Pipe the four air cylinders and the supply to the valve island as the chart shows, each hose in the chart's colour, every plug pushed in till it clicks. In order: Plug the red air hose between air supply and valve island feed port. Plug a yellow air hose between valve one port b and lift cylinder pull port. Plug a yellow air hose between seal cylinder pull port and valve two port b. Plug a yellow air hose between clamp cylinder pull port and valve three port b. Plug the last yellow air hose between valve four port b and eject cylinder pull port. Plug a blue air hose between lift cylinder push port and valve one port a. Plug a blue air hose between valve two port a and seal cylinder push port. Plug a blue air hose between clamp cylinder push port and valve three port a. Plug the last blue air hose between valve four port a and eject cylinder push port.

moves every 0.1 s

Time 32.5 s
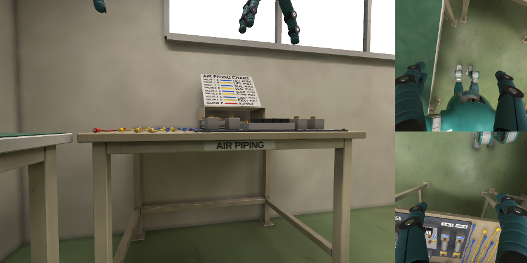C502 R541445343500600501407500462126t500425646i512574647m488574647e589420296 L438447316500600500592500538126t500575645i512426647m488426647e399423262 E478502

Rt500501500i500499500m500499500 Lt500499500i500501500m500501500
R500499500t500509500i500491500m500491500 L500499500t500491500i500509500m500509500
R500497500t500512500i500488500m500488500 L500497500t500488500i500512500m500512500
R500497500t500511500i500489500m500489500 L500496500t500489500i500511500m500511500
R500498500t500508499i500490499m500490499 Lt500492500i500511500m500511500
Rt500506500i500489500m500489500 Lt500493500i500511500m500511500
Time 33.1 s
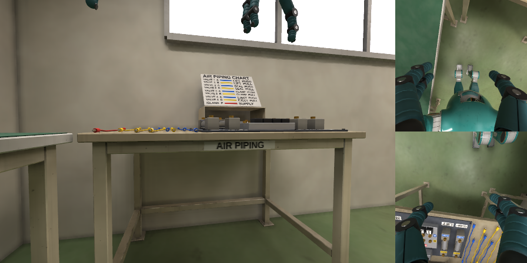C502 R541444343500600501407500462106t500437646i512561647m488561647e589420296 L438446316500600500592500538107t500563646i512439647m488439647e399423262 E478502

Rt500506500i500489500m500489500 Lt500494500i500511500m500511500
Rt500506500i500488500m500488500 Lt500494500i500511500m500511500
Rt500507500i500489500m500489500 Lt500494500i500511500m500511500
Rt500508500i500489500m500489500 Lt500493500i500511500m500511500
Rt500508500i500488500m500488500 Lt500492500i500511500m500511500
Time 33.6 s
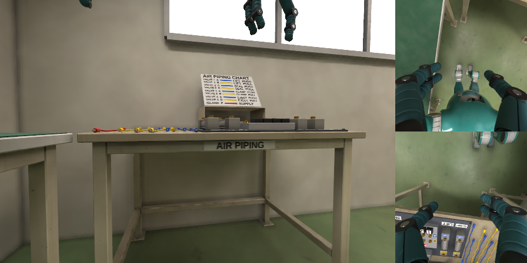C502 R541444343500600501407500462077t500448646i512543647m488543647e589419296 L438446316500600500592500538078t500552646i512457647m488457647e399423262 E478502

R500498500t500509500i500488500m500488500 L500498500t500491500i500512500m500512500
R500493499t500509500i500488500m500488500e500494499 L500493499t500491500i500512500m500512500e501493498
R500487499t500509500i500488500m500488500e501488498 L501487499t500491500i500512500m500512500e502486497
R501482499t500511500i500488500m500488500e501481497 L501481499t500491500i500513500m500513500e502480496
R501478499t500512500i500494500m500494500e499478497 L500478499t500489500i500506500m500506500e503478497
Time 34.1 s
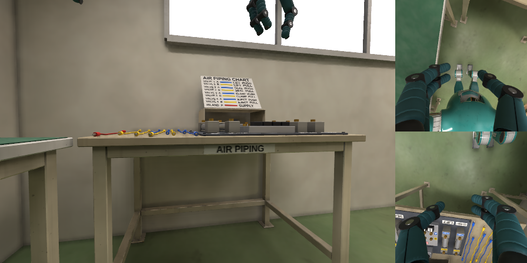C502 R541444343500600501407500462050t500460646i512527647m488527647e589418296 L438445316500600500593500538051t500540646i512472647m488472647e400421261 E478502

R500473500501500500500t500512500i500495500m500495500e497476496 L500474500501500500500t500488500i500506500m500506500e505476497
R500473500t500513500e495476496 L500473500t500487500e506476497
R500476500t500504499i500495499m500495499e496477497 L500476500t500496499i500504499m500504499e506477497
R500479500t500510496i500490497m500490497e497479497 L500479500t500489496i500509497m500509497e504478497
R500479500t500518492i500484494m500484494e498479497 L500479500t500482493i500515495m500515495e504479497
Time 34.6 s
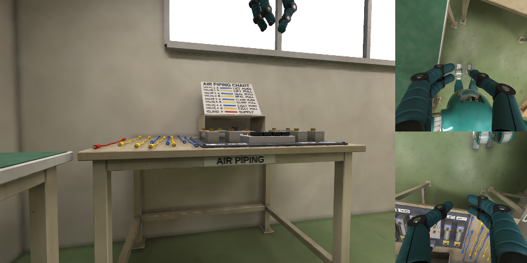C502 R542441342500600501407500462024t500476645i512518646m488518646e587418293 L438443315500600501593500538026t500525645i512482646m488482646e403421259 E478502

R500480500t500500501i500501500m500501500e499479497 L500480500t500496501i500498501m500498501e504480498
R500480500t500503500i500501500m500501500e498479497 L500480500t500498500i500500501m500500501e504479498
R500478500t500493504i500510503m500510503e498479497 L500478500t500507504i500491503m500491503e504478497
R500478500e498478497 L500477500i500495501m500495501e504478497
R500478500i500505502m500505502e498477497 L500478499e504478497
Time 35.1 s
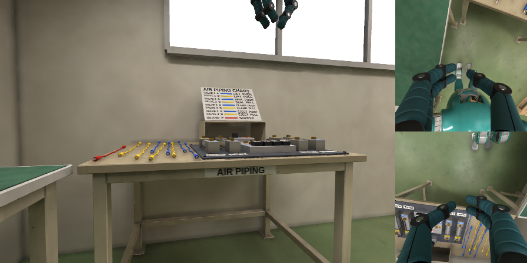C502 R542440341500600502407500462020t500481645i512518646m488518646e586417291 L439442314500600501593500538021t500520645i512482646m488482646e406420257 E478502

R500479500t500498501e499477497 L500479499e503479498
R500478499e499477496 L500479500e503478498
R500478500e499476495 L500478500e504478498
R500479500e498476496 L500479500e504478498
R500478500e498475495 L500478500e505478497
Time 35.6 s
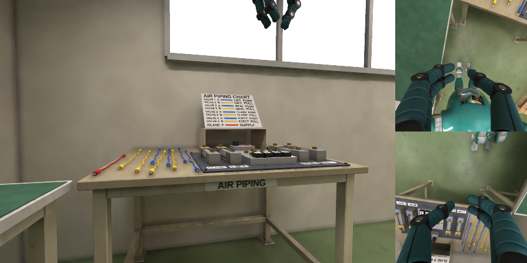C502 R543441340500600501407500462024t500479645i512520647m488520647e585415288 L439443312500600501593500538024t500521646i512480647m488480647e408419254 E478502

R500481501e498476496 L500481501e504480498
R499487502e500478496 L500487501e502483498
R499493502e500483498 L499493502e501488499
R499499502499500500500e500493500 L499499502499500500500e501496501
L499502502
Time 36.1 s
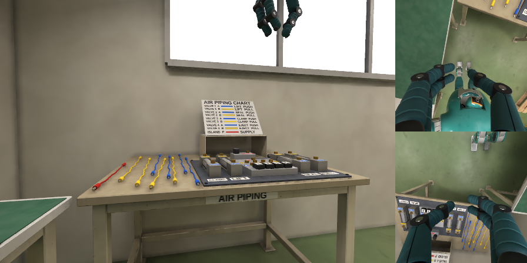C502 R543446339500600501407500462024t500479646i512520647m488520647e585418285 L440447312500600501593500538024t500521646i512480647m488480647e410424252 E478502

hold
hold
R501498499
E500501
E497516
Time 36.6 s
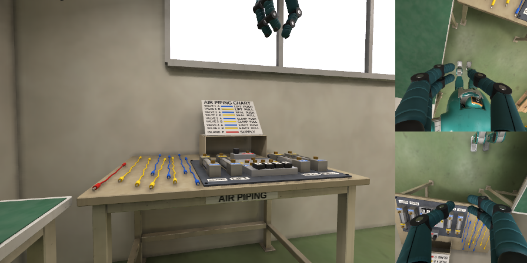C502 R543446339500600501407500462024t500479646i512520647m488520647e585418285 L440448312500600500593500538024t500521646i512480647m488480647e410424253 E478502

E493541
E490565
E489570
E492553
hold
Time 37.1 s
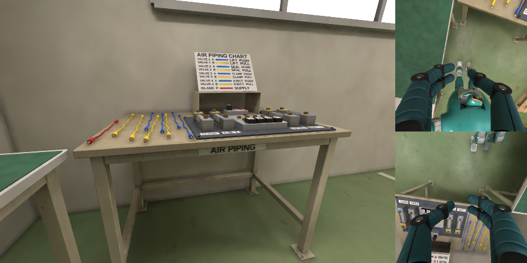C518 R538440340500600501409500458024t500479646i512520647m488520647e583412288 L436442308500600500591500542024t500521646i512480647m488480647e409418248 E475518

hold
hold
hold
hold
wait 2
B503498502
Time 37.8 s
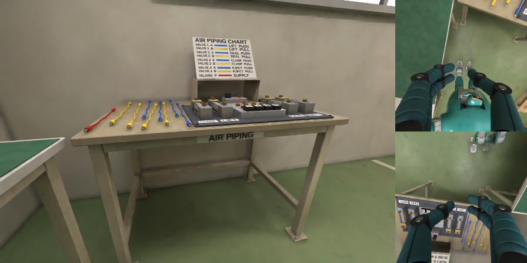C520 R537439340500600501409500458024t500479646i512520647m488520647e582411288 L436441308500600500591500542024t500521646i512480647m488480647e409417247 E475520

B508495506
B515491511
B523486517
B530482522
B536479526
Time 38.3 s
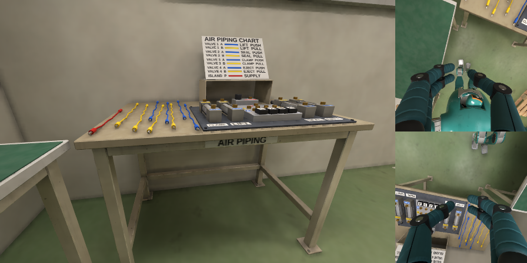C520 R537439340500600501409500458024t500479646i512520647m488520647e583411285 L436441308500600500591500542024t500521646i512480647m488480647e409417246 E475520

B541476530
B547473534
B552470537
L500501502 B555468540
B558467542
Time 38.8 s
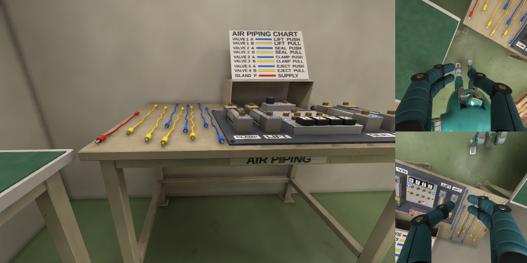C520 R537439340500600501409500458024t500479646i512520647m488520647e583411283 L436441308500600500591500542024t500521646i512480647m488480647e409417245 E475520

B560466544
B562465545
B562465545
B562465545
B560465543
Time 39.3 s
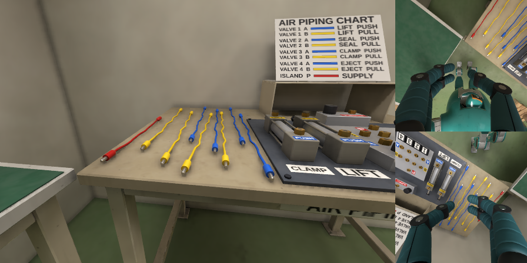C520 R537439340500600500409500458024t500479646i512520647m488520647e583411283 L436441308500600500591500542024t500521646i512480647m488480647e409417244 E475520

B558467542
B556468540
B552470538
R499500500 B547473534
B542476531
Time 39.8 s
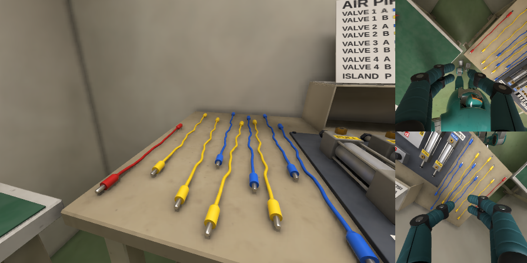C520 R537439340500600500409500458024t500479646i512520647m488520647e583411284 L436441308500600500591500542024t500521646i512480647m488480647e409417245 E475520

B536479527
B530482522
B523486517
B516490512
B509494507
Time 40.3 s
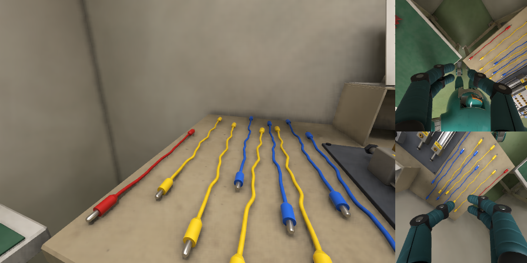C520 R537439340500600500409500458024t500479646i512520647m488520647e582411288 L436441308500600500591500542024t500521646i512480647m488480647e409417246 E475520

hold
hold
hold
L500501500
L502503503500500499500
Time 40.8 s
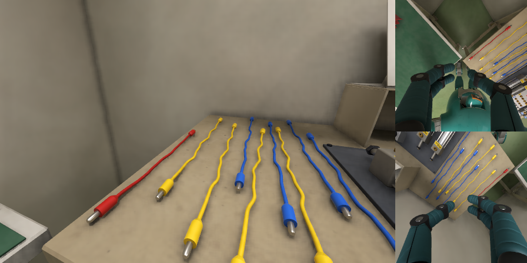C520 R537439340500600501409500458024t500479646i512520647m488520647e582411288 L436441308500600500591500542024t500521646i512480647m488480647e409417247 E475520

L504506505501500498500
L507508506501501496500
L510512507501501495500
L513515509502501494500
L516518511502500492500
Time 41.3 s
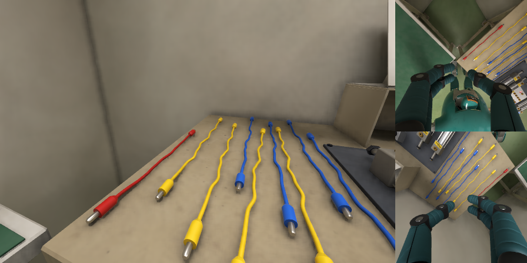C520 R537439340500600501409500458024t500479646i512520647m488520647e582411288 L441447312509600502591491541024t500521646i512480647m488480647e407420249 E475520

L518519512503500490500
L521522513503500489500
L525523513503500487500
L528523512502500485500
L531523511502499483500
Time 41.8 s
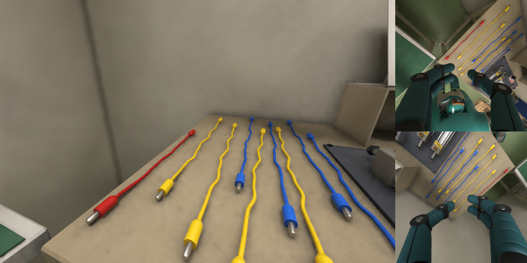C520 R537439340500600501409500458024t500479646i512520647m488520647e582411288 L455459318532595507586468541024t500521646i512480647m488480647e404429252 E475520

L533523510502498481500
L534521508501497480500
L536518507500496478500
L537514505499494476500
L537511504498493474500
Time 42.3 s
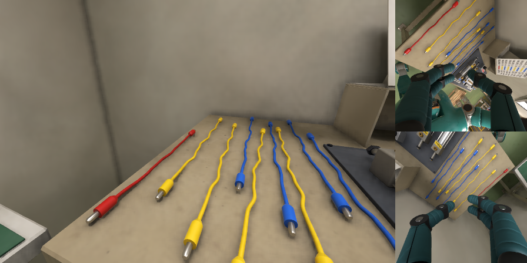C520 R537439340500600501409500458024t500479646i512520647m488520647e582411288 L475468322565575511563438547024t500521646i512480647m488480647e398444255 E475520

L534507502497492473500
L532502501496491471500
L528497501494490469500
L522492501492489468500
L515489501491487468500
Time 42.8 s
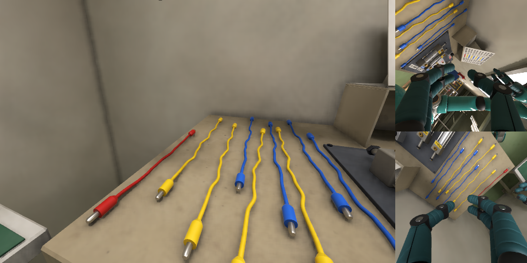C520 R537439340500600501409500458024t500479646i512520647m488520647e582411288 L491466323593532520513423562024t500521646i512480647m488480647e392463255 E475520

L508486501489486467500
L500484503488486466500
L492483505486485465500
L485481506483485465500
L480476507480486463500
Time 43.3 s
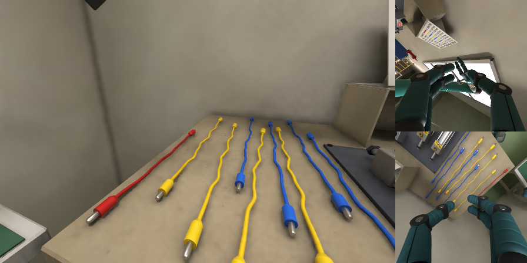C520 R537439340500600501409500458024t500479646i512520647m488520647e582411288 L489456325590486542457449574024t500521646i512480647m488480647e387484248 E475520

L479471510477488461500
L480469513473492460500
L481471516469495459500
L483479518466497459500
L487490517464498461500
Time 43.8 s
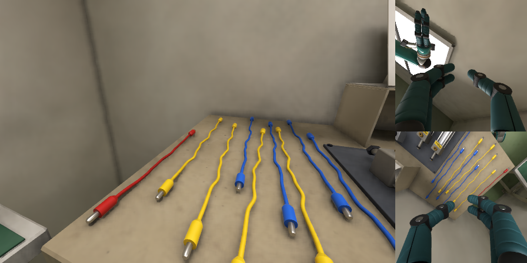C520 R537439340500600501409500458024t500479646i512520647m488520647e582411288 L476441335557462573440542568024t500521646i512480647m488480647e389492247 E475520

L491502515462499463500
L496514513461499465500
L501527510457500467500
L505539507454500468500e509495511
L507547503453498469500e508490511
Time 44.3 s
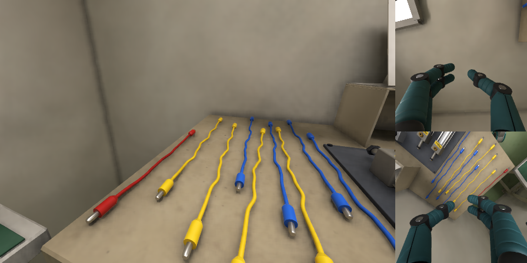C520 R537439340500600501409500458024t500479646i512520647m488520647e582411288 L476455340541499591489599506024t500521646i512480647m488480647e394491253 E475520

L507551500454494471500e506487510
L506549495456492475500e506485509
L505546490459489478500e505484509
L502543487462487481500e504484508
L500539483464485484500e504485507
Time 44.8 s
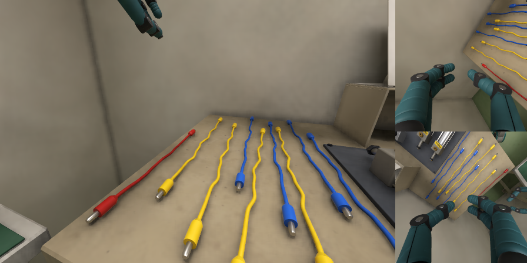C520 R537439340500600501409500458024t500479646i512520647m488520647e582411288 L478482335534551579535571439024t500521646i512480647m488480647e397485257 E475520

L498535480466483486500e504485506
L497532476468482489500e505486506
L495528475470482492500e504487506
L495523474472482495500e505486506
L493520473474482497500e505488505
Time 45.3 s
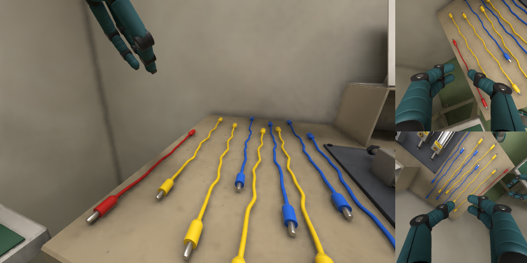C520 R537439340500600501409500458024t500479646i512520647m488520647e582411288 L475498321522583551566525430024t500521646i512480647m488480647e399478260 E475520

L493516473477482498500e504488504
L492514474479483500500e504490504
L491509476481484502500e504490504
L492506477483485502500e504491504
L493505479486486503500e503492503
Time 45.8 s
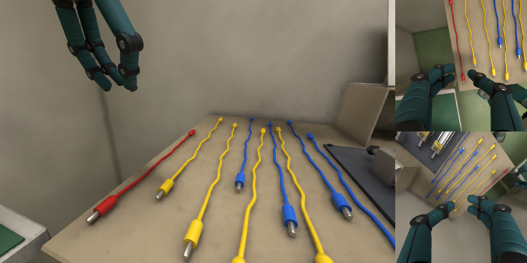C520 R537439340500600501409500458024t500479646i512520647m488520647e582411288 L471503308511596526584505446024t500521646i512480647m488480647e401472262 E475520

L493503481487488504500e503492502
L493501484489490504500e503493502
L494501486491491503500e502495502
L495501488493492503500
L496499491494494503500
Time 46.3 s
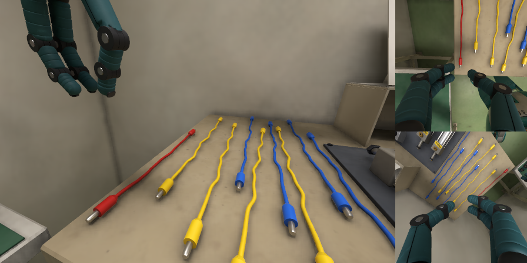C520 R537439340500600501409500458024t500479646i512520647m488520647e582411288 L467504298500600508593503464024t500521646i512480647m488480647e402469263 E475520

L497499493495496502500
L498500495497497501500
hold
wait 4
R501500500
R503498500500501501500
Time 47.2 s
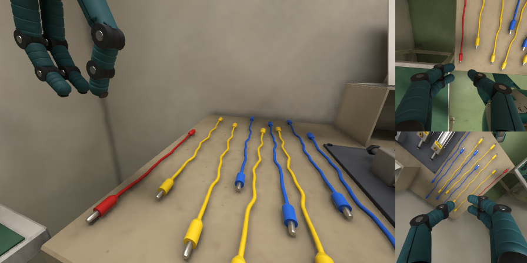C520 R537439340500600501409500458024t500479646i512520647m488520647e582411288 L466504297498600504594503467024t500521646i512480647m488480647e402468263 E475520

R506496501501501502500
R509494501502501503500
R512493501502502503500e511499494
R516492501502503504500e513499492
R519491502503503506500e516501493
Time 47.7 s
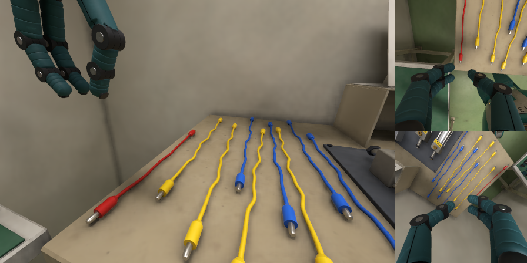C520 R543436341494600504408496461024t500479646i512520647m488520647e587411286 L466504297498600505594503467024t500521646i512480647m488480647e403468263 E475520

R521491502503503507500e519505493
R524490502503504508500e521506492
R525491502503504509500e523507492
R527492502504504509500e524510492
R528494503503504510500e525513493
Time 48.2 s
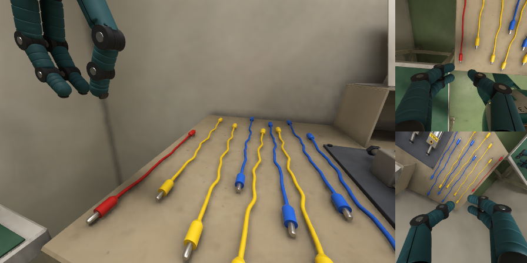C520 R556431342479597511407484467024t500479646i512520647m488520647e599415282 L466504297499600505594503467024t500521646i512480647m488480647e402469263 E475520

R527497503502503511500e525516495
R526498504503502512500e525518495
R525503505502502513500e524521498
R522505506502501513500e522524501
R517507507501499513500e520526503
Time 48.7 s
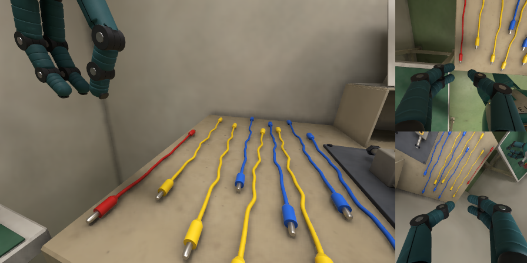C520 R569431344458589516412464469024t500479646i512520647m488520647e612426280 L466504297499600505594503467024t500521646i512480647m488480647e402469263 E475520

R512510508501498514500e517528507
R507512510500497514500e513529511
R500513511500496514500e510530513
R493512512500495513500
R484512512500493512500e500528520
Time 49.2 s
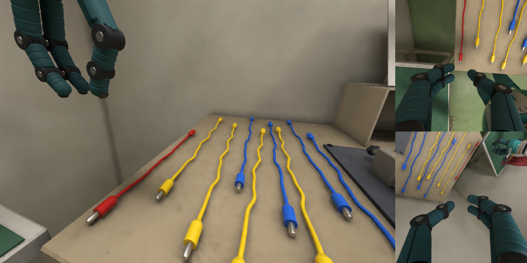C520 R570437350435575513427443463024t500479646i512520647m488520647e619441286 L466504297498600505594503467024t500521646i512480647m488480647e402469263 E475520

R478511512500492512500
R470508512501490511500
R465505510501489510500e486521526
R457513513497492506500e480518529
R448537523488501497500
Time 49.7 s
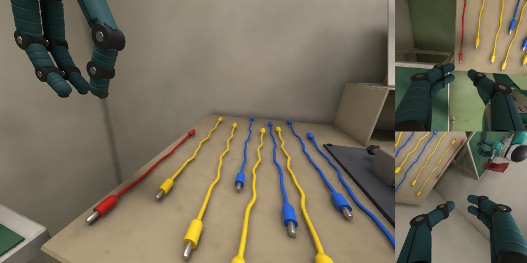C520 R556440355422562501444431453024t500479646i512520647m488520647e612454300 L466504297498600504594503467024t500521646i512480647m488480647e402469263 E475520

R440555529483508489500
R439562526480512485500
R443560519480513483500e460513529
R447555512483514481500e460508524
R449550506487514480500e459506521
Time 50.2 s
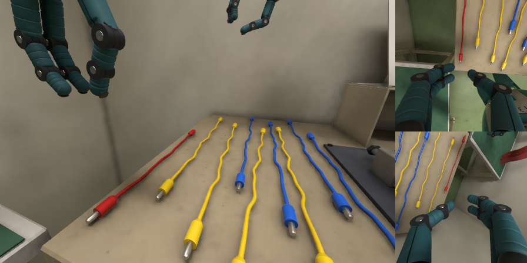C520 R523473368441580489421440491024t500479646i512520647m488520647e591462318 L466504297498600505594503467024t500521646i512480647m488480647e403468263 E475520

R452546502490513480500e459503518
R455540500494512480500e460499514
R458534498498511481500e460498512
R462528497501510482500e461497509
R468523496503510484500e466496506
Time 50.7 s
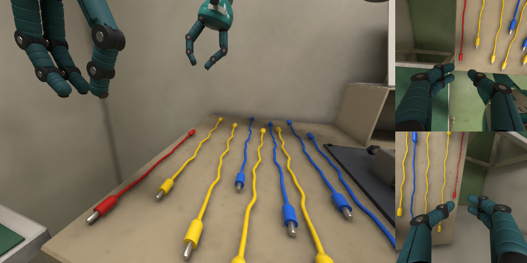C520 R501492368467594489406469513024t500479646i512520647m488520647e569462325 L466504297498600504594503467024t500521646i512480647m488480647e403469263 E475520

R472519496504509486500e468495504
R475516497505508487500e470494502
R478512497506507489500e474494501
R482509498506505491500e480495499
R491507499504505493500
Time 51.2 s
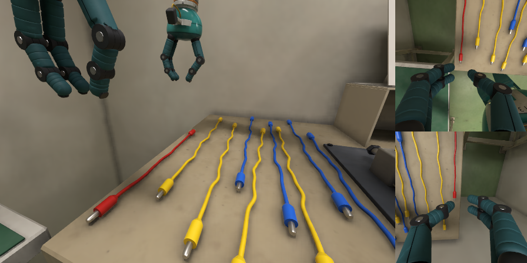C520 R487502367492600502404492527024t500479646i512520647m488520647e554459327 L466504297498600504594503467024t500521646i512480647m488480647e403468263 E475520

R506506502499506496500
R516506503495506499500
R515504503495504500500
hold
R501500500
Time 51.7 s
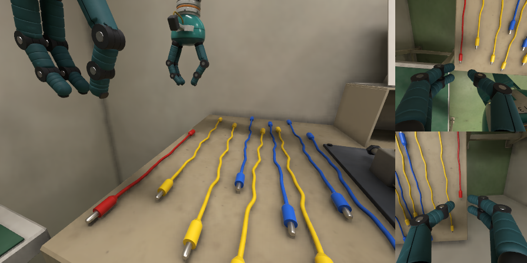C520 R492504367496600498406497535024t500479646i512520647m488520647e554460327 L466504297498600504594503467024t500521646i512480647m488480647e402469263 E475520

R500500500500501500500
hold
L500500500
R500505500 L500505500e499497499
R500512500 L500512500e496494497
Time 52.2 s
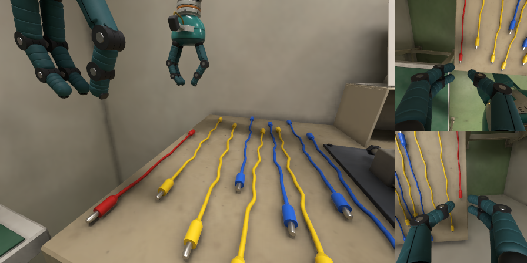C520 R492504367496600498407497536024t500479646i512520647m488520647e554461327 L466504297498600505594503467024t500521646i512480647m488480647e402468263 E475520

R500523501 L500523500499500501500e494494496
R500535502501499500500 L499534499e496500497
R500540503503499499500 L499539498497500501500e498510499
R501539504506500498500 L498539496495500502500
R502530504506500499500 L498531495494500502500
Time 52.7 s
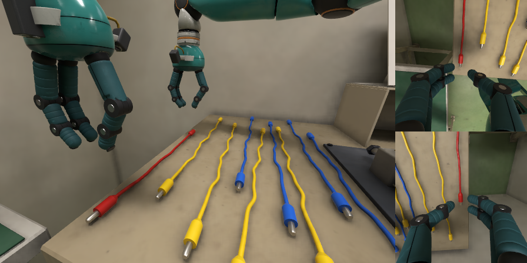C520 R492522369498600502406497535024t500479646i512520647m488520647e556469327 L465522296496600500594504467024t500521646i512480647m488480647e401471262 E475520

R502520504505500499500 L499520496495500502500
R501510503503500499500 L499510497497500501500
hold
hold
R500500500
hold
